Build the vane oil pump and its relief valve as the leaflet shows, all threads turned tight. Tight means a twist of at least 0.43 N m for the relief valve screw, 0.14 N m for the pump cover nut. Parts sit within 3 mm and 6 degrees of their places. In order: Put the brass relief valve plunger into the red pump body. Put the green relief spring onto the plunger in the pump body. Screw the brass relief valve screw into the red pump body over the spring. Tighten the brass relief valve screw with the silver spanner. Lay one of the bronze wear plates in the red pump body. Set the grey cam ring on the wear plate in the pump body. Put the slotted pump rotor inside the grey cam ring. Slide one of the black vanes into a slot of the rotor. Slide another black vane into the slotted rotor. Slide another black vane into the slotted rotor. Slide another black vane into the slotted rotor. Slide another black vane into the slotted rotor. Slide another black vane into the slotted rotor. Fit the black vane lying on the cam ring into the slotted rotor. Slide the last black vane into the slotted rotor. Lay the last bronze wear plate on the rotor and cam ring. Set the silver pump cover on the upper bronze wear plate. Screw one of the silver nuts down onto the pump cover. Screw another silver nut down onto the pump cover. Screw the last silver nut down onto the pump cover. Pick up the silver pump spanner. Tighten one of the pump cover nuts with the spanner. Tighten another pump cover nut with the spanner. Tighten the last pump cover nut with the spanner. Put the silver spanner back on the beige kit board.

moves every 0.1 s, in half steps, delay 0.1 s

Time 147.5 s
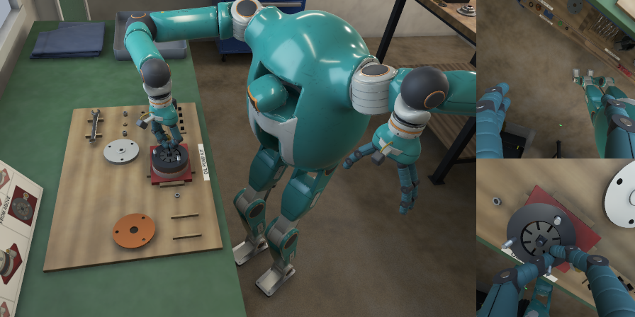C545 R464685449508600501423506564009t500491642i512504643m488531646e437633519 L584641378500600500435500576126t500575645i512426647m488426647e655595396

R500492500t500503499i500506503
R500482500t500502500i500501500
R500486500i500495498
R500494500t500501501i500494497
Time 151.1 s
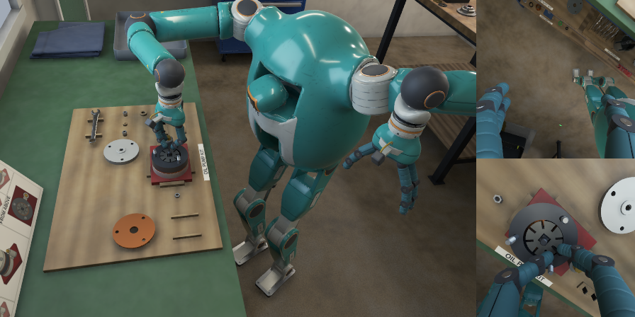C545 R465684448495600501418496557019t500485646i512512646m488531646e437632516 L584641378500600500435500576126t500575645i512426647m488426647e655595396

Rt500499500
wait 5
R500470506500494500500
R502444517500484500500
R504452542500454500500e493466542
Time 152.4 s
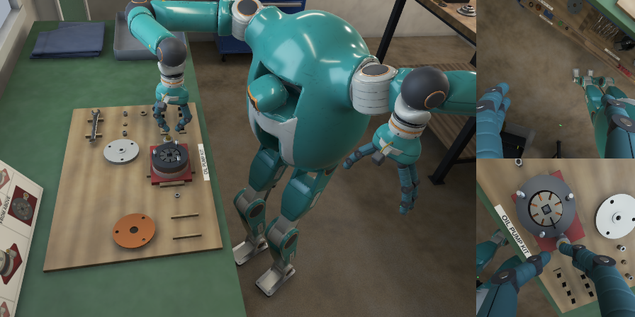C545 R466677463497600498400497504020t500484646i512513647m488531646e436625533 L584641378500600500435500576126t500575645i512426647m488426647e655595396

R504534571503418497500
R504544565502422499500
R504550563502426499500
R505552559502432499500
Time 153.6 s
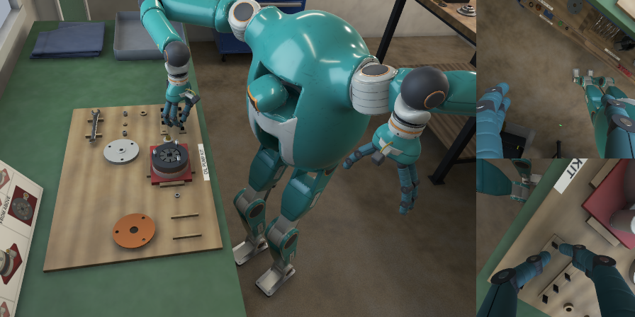C545 R467692486500600499437500423020t500484646i512513647m488531646e440628555 L584641378500600500435500576126t500575645i512426647m488426647e655595396

R495454449500562500500
R493454447500566500500e486488443
R494458445500570500500
R495464441500574500500
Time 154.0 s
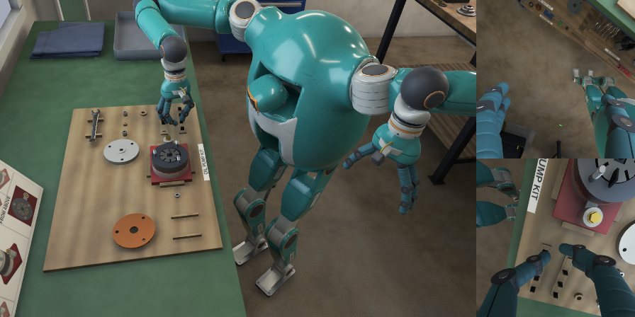C545 R466682475500600499409500459020t500484646i512513647m488531646e437626543 L584641378500600500435500576126t500575645i512426647m488426647e655595396

R493468438500578500500
R493474438500582500500
R494486443500584500500
R495496447500584500500
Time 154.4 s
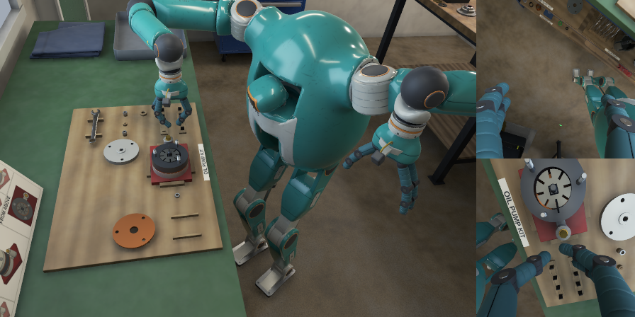C545 R465676462500600499401500516020t500484646i512513647m488531646e436626529 L584641378500600500435500576126t500575645i512426647m488426647e655595396

R495500455500572500500
R495502462500554500500
R497508470498532499500
R498514477
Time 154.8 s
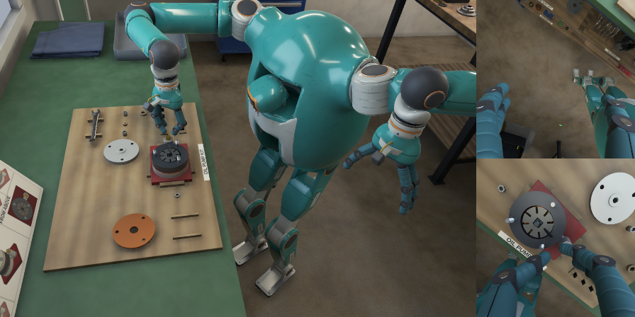C545 R464676453500600500420501560020t500484646i512513647m488531646e436627521 L584641378500600500435500576126t500575645i512426647m488426647e655595396

R499512487
hold
hold
hold
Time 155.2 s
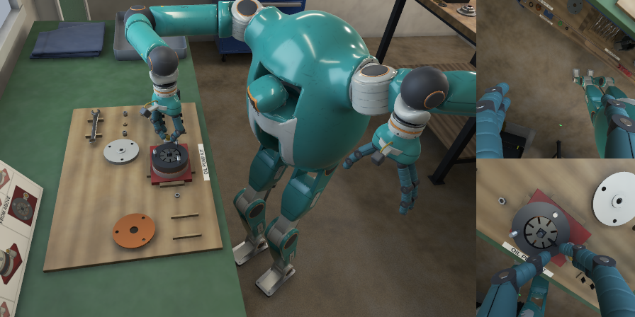C545 R464678451500600499421501561020t500484646i512513647m488531646e436628520 L584641378500600500435500576126t500575645i512426647m488426647e655595396

R500516500
R501532498
R502532499
R500520500
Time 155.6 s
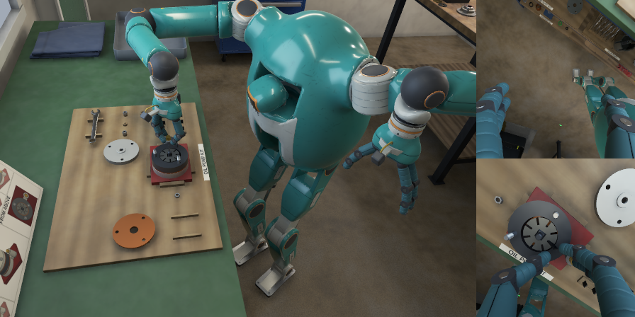C545 R464683451501600499421501561020t500484646i512513647m488531646e437631520 L584641378500600500435500576126t500575645i512426647m488426647e655595396

R500512500
R500512500
hold
hold
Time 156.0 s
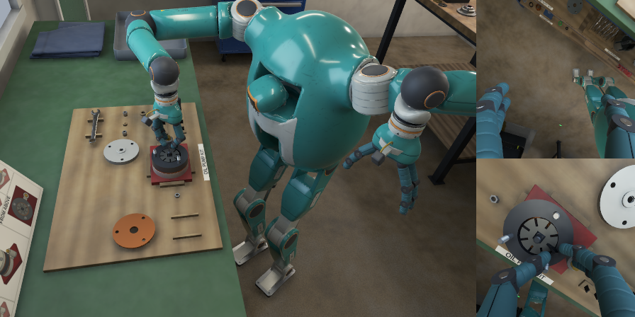C545 R464685450500600499421501561020t500484646i512513647m488531646e437632520 L584641378500600500435500576126t500575645i512426647m488426647e655595396

Rm500500501
hold
Rt500508499i500490496
Rm500500501
R500502500500500500500
Rm500501501
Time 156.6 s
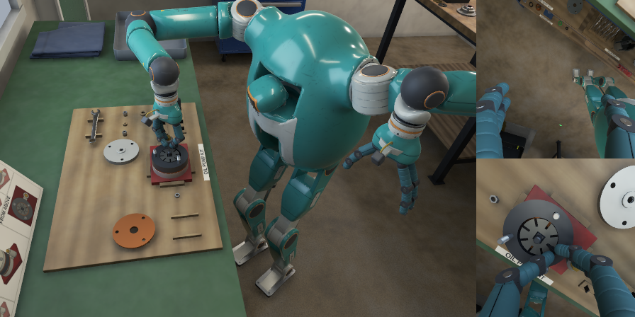C545 R464685450500600499421501561010t500491645i512505644m488531647e437632520 L584641378500600500435500576126t500575645i512426647m488426647e655595396

Rt500503500i500496499m500501500
R501502502t500505499i500494498m500502499
Rt500506499i500492498
Rt500506498i500490497m500503499
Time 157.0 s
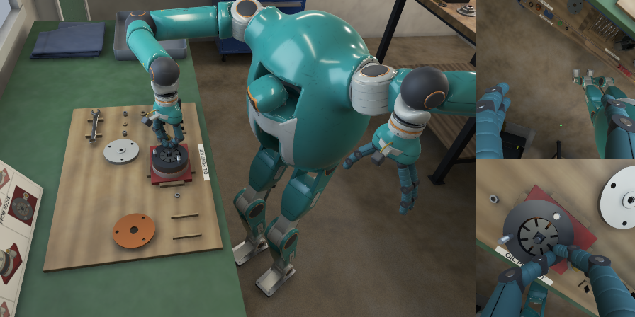C545 R464685450500600499421501561007t500492645i512504644m488531646e437632520 L584641378500600500435500576126t500575645i512426647m488426647e655595396

Ri500489496
Rt500506496i500489494m500503500
hold
hold
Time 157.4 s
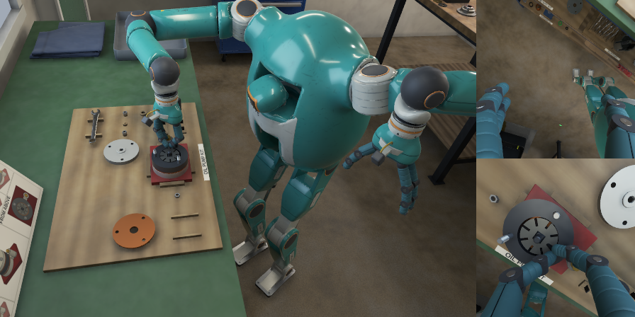C545 R464685451500600499421501561007t500492645i512502644m488532646e437632520 L584641378500600500435500576126t500575645i512426647m488426647e655595396

hold
R500492500
R500480500
R500460500
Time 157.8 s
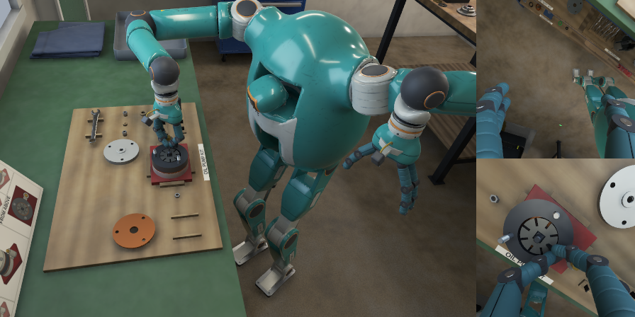C545 R464683451500600499421501561008t500492645i512502643m488533646e437631520 L584641378500600500435500576126t500575645i512426647m488426647e655595396

R500450500500498500500t500501500i500501499m500498501e499466498
R503462497500484500500t500502500
R503480495500470500500t500503500
R505494495500462500500t500504499i500499498
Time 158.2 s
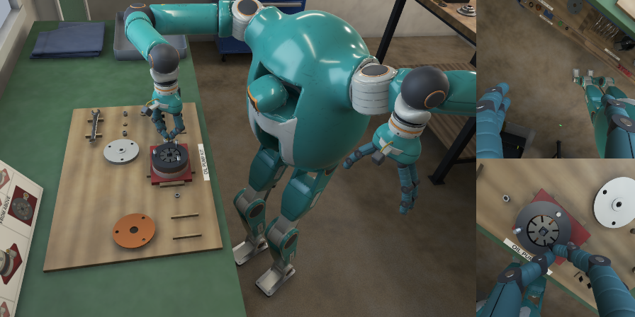C545 R464676450500600499415501552009t500492645i512505643m488532647e437626519 L584641378500600500435500576126t500575645i512426647m488426647e655595396

R505498495500460500500t500505498i500497498
R507500496500460500500i500494498
R507500496500460500500
R507500496500462500500
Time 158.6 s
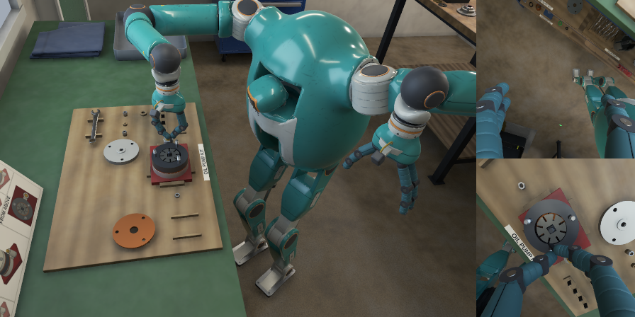C545 R466676449500600499403501525007t500494645i512505643m488531647e437627518 L584641378500600500435500576126t500575645i512426647m488426647e655595396

R505500495500462500500
R506500493500460500500t500499500i500496499
R508500494500460500500t500498500i500494499
R507500496500460500500t500498499i500493498
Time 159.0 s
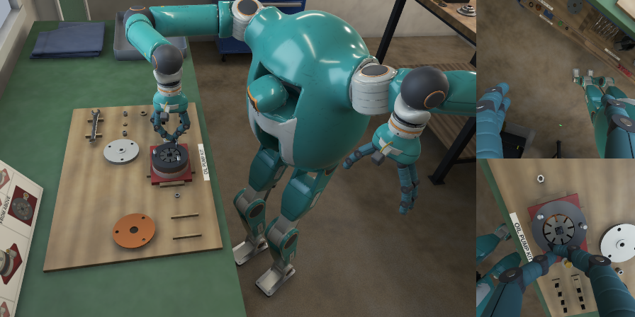C545 R467676448501600499400500496009t500491645i512504644m488531647e437627516 L584641378500600500435500576126t500575645i512426647m488426647e655595396

R507500496500460500500t500500498i500492497
R507500496500460500500t500503497i500493496
R505500495500462500500t500506497i500495496
R505500495500462500500
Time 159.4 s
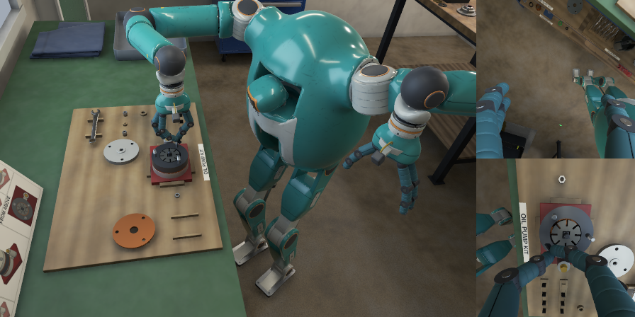C545 R469676447500600500406500467009t500489644i512501643m488531647e437627514 L584641378500600500435500576126t500575645i512426647m488426647e655595396

R508500494500462500500
R508500494500460500500
R507500496500460500500
R505500495500462500500
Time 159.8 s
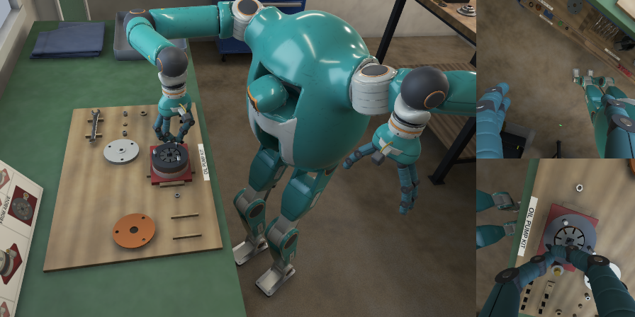C545 R470675446500600500419500441008t500491644i512502642m488531647e438628512 L584641378500600500435500576126t500575645i512426647m488426647e655595396

R505500495500462500500
R507500496500460500500
R507500496500460500500e502494494
R507500496500460500500
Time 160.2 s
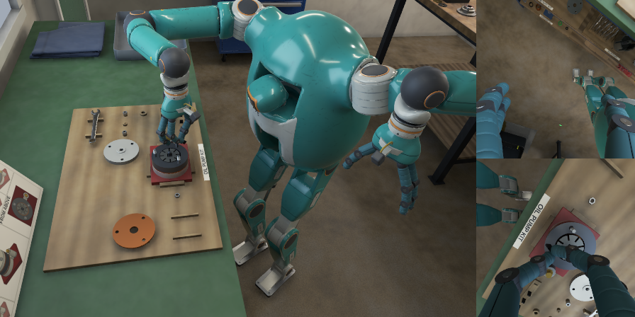C545 R472676445500600500440500420008t500491644i512502642m488531647e438627511 L584641378500600500435500576126t500575645i512426647m488426647e655595396

R505500495500462500500
R506500493501462498500
R506500493500460500500
R507500496498460499500
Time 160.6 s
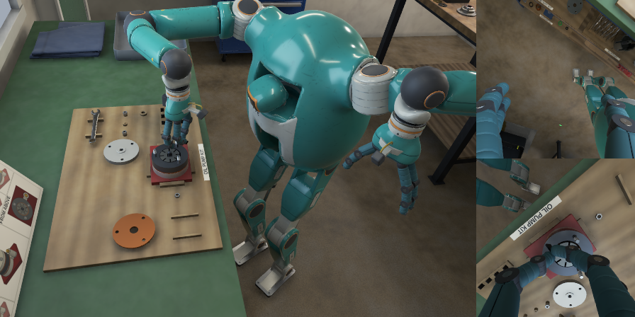C545 R473676444501600500466500406008t500491644i512502642m488531647e439627509 L584641378500600500435500576126t500575645i512426647m488426647e655595396

R509500496500462500500
R507500496500462500500
R506500493500460500500
R505500495500460500500
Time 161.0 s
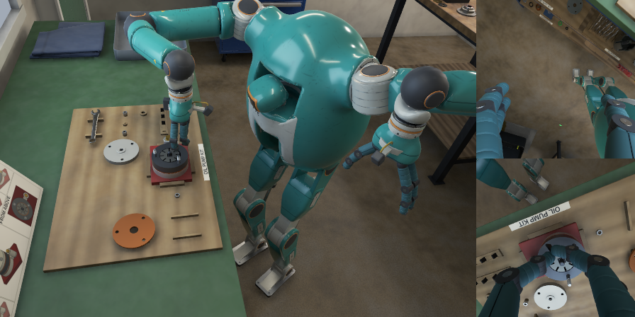C545 R475676443501600500495500400008t500491644i512502642m488531647e439628507 L584641378500600500435500576126t500575645i512426647m488426647e655595396

R507498496500462500500
R507500496500462500500
R508500494500460500500
R508500494500460500500
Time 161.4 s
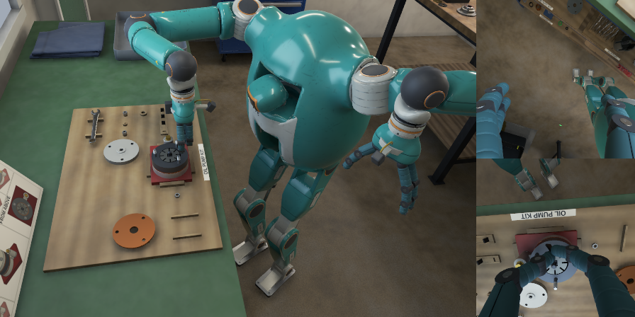C545 R476675442500600500524500403008t500491644i512502642m488531647e440628506 L584641378500600500435500576126t500575645i512426647m488426647e655595396

R507500496500462500500
R505500495500460500500
R505500495500460500500
R507500496500460500500
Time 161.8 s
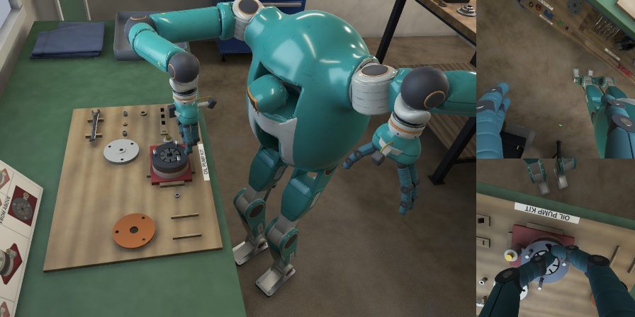C545 R477675441500600500551500414008t500491644i512502642m488531647e440628504 L584641378500600500435500576126t500575645i512426647m488426647e655595396

R507500496500460500500
R507500496500462500500
R508500494500462500500
R508500494500460500500
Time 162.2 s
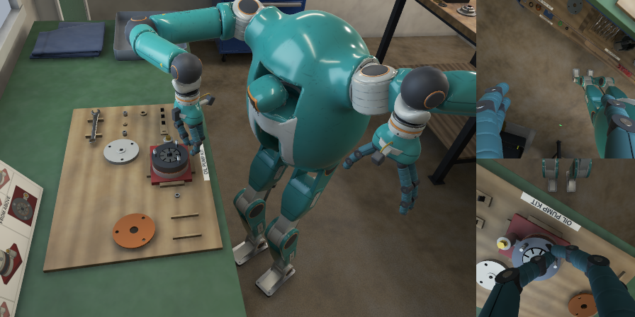C545 R479675440500600500574500432008t500491644i512502642m488531647e441628502 L584641378500600500435500576126t500575645i512426647m488426647e655595396

R505500495500460500500e501494496
R505500495500460500500
R507500496500462500500
R507500496500462500500
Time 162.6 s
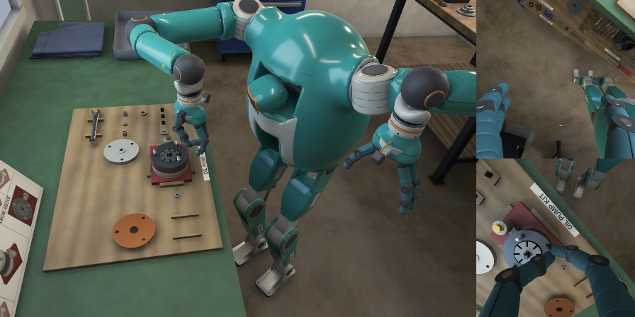C545 R481675439500600500590500457008t500491644i512502642m488531647e441628501 L584641378500600500435500576126t500575645i512426647m488426647e655595396

R507500496500460500500
R507500496500460500500
R505500495500462500500
R506500493501462498500
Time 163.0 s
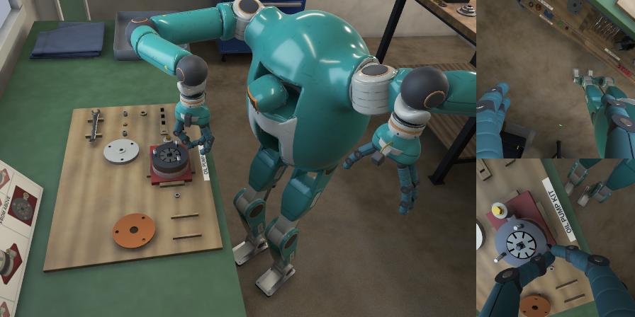C545 R482675438500600500599501485008t500491644i512502642m488531647e442628499 L584641378500600500435500576126t500575645i512426647m488426647e655595396

R508500494501460498500
R507500496498460499500
R507500496498460499500
R507500496500460500500
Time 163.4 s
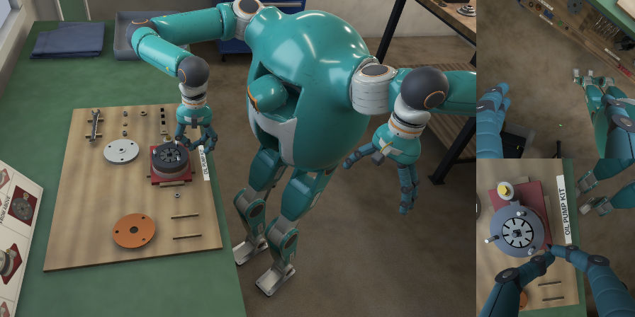C545 R484675436500600500599500514008t500491644i512502642m488531647e443628498 L584641378500600500435500576126t500575645i512426647m488426647e655595396

R505500495500464500500
R503500497500478500500
R502500499500492500500
hold
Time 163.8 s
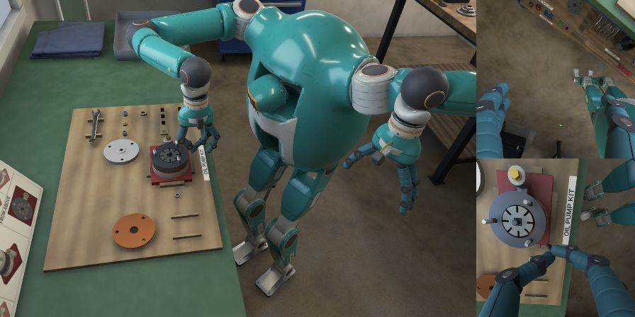C545 R484675436500600500595500531008t500491644i512502642m488531647e443628497 L584641378500600500435500576126t500575645i512426647m488426647e655595396

hold
R502500499500484500500
R505500497500468500500
R505500497500462500500
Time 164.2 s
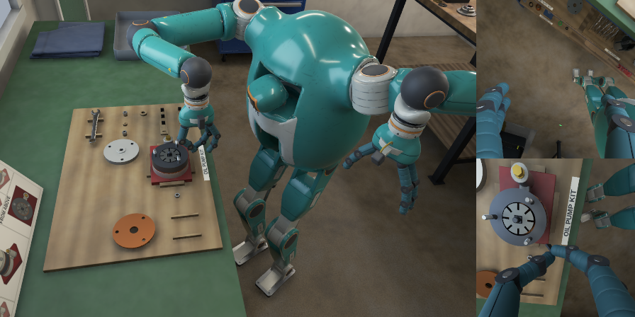C545 R485675435500600500591500542008t500491644i512502642m488531647e443628496 L584641378500600500435500576126t500575645i512426647m488426647e655595396

R503500497500460500500
R503502497500460500500
R502502499500462500500
R502502499500462500500
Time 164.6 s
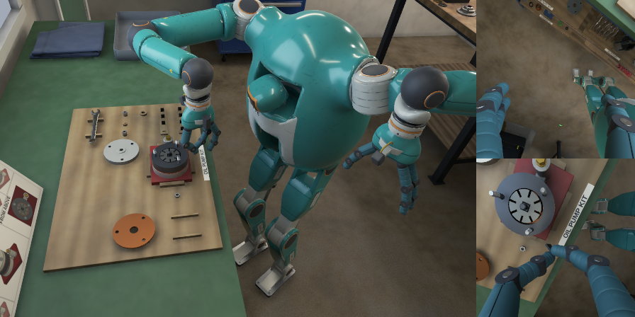C545 R486676435500600500575500567008t500491644i512502642m488531647e444628495 L584641378500600500435500576126t500575645i512426647m488426647e655595396

R502502499500464500500
R505510495500476500500
R510520492500490500500
R508530494e503510495
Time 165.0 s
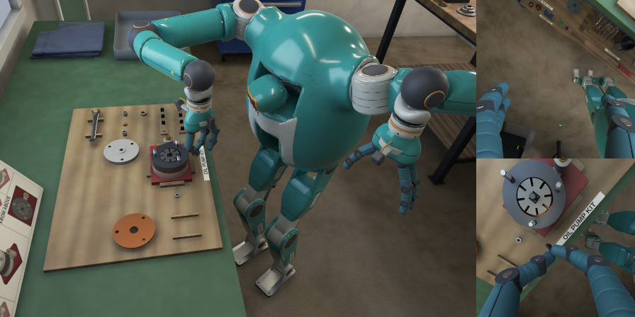C545 R487678434500600500561500579008t500491644i512502642m488531647e444630494 L584641378500600500435500576126t500575645i512426647m488426647e655595396

R503534497
R500536500
R500538500
R500536500
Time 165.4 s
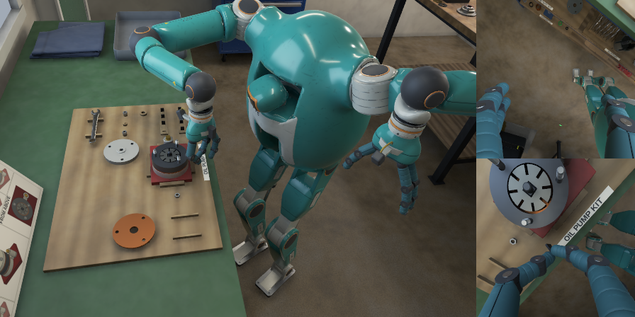C545 R487686434500600500561500579008t500491644i512502642m488531647e445633494 L584641378500600500435500576126t500575645i512426647m488426647e655595396

R500536500
R500536500
R500534500
R500522500
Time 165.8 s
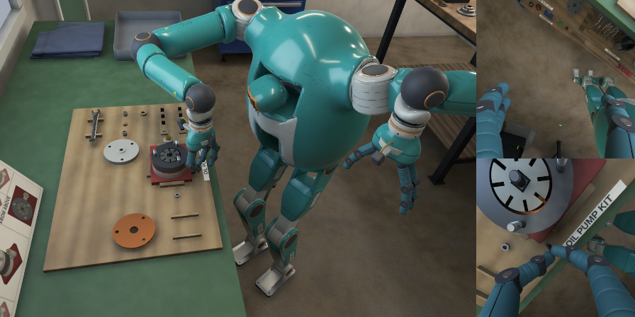C545 R487693434500600500561500579008t500491644i512502642m488531647e445637495 L584641378500600500435500576126t500575645i512426647m488426647e655595396

hold
hold
hold
R500506500
R500514500
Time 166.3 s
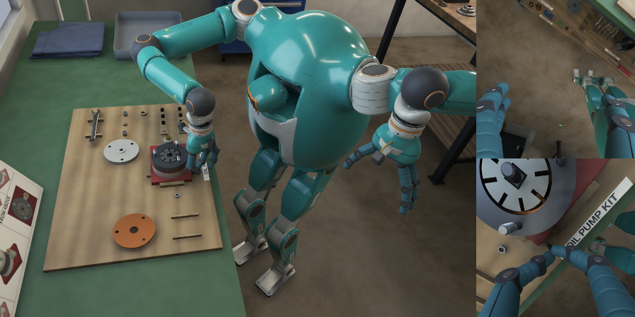C545 R487695434500600500561500579008t500491644i512502642m488531647e445638495 L584641378500600500435500576126t500575645i512426647m488426647e655595396

R499518498
R497514497
R496508499498500499500
R494502498
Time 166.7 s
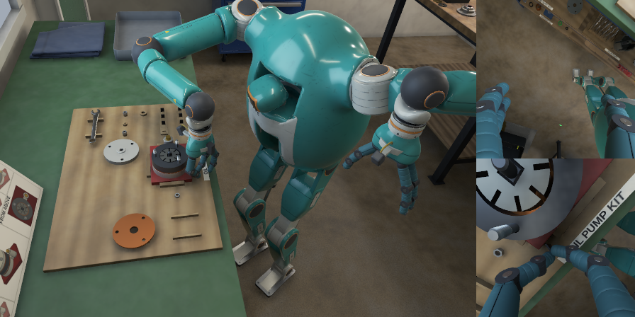C545 R487698433500600500561500579008t500491644i512502642m488531647e445640495 L584641378500600500435500576126t500575645i512426647m488426647e655595396

R494498498
R494496498
R494496498
R494498498
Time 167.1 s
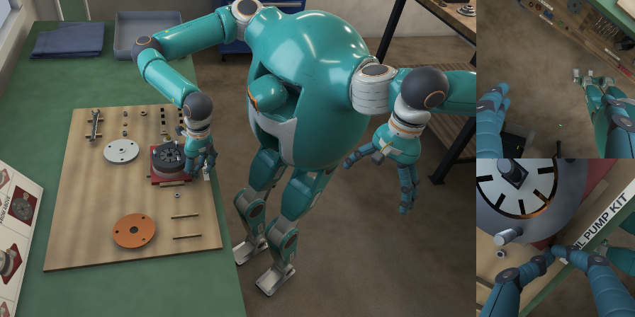C545 R486697433500600499561500579008t500491644i512502642m488531647e445640496 L584641378500600500435500576126t500575645i512426647m488426647e655595396

R492498498
R492498498t500503502i500501501
R492500498t500504502
R494500500t500505502i500501502
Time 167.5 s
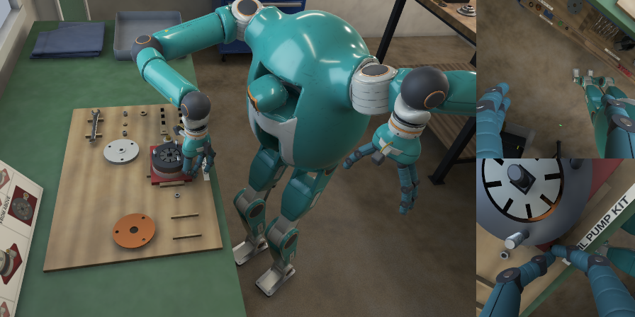C545 R484697433500600499561500579008t500492646i512504644m488531647e445639496 L584641378500600500435500576126t500575645i512426647m488426647e655595396

R494500500t500505500i500499500
R494500500t500503499i500495499
R494500498t500501497i500492496
R492500498
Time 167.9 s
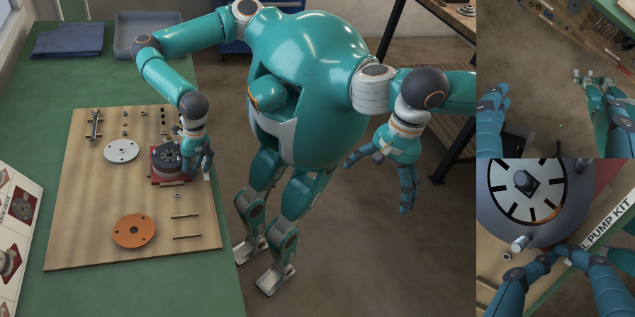C545 R483697433500600499561500579006t500495646i512506645m488531647e445639496 L584641378500600500435500576126t500575645i512426647m488426647e655595396

hold
Rt500497500i500496498
Rt500497500i500496497
Rt500497500i500495496
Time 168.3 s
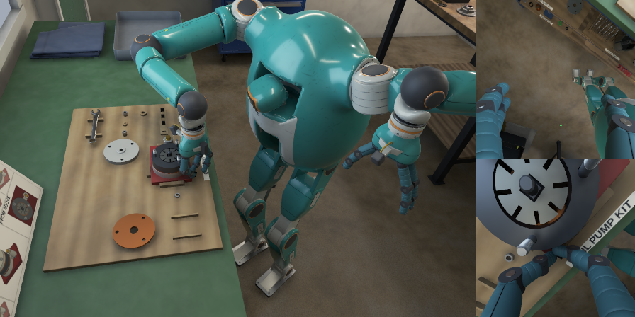C545 R482697432500600499561500579007t500492644i512503643m488531647e445639497 L584641378500600500435500576126t500575645i512426647m488426647e655595396

R502500501i500497498
R506498502t500500501i500500501
R510494503t500502500i500501501
R512486503
